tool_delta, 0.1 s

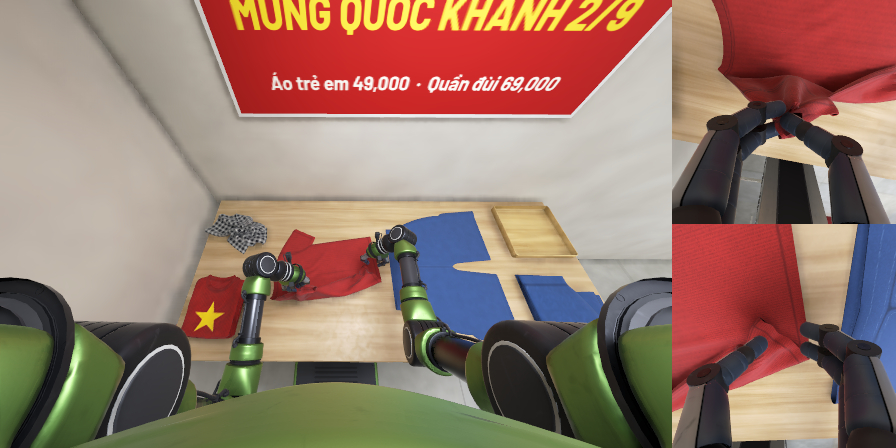R 164 916 387, 0 100 1, 100 0 1, 33, tips 0 -26 145, 12 25 147, -12 24 147. L -146 826 254, 0 100 0, 99 0 16, 0, tips 0 5 141, 12 -7 144, -12 -6 144. Base. Head 0 57. Camera 1788, 0 84 54, 100 0 0

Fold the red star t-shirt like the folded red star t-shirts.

R500500499500500500501t500500500i500501500m500500500 L465498496500500497500t500480488i500519491m500518490 B500500500
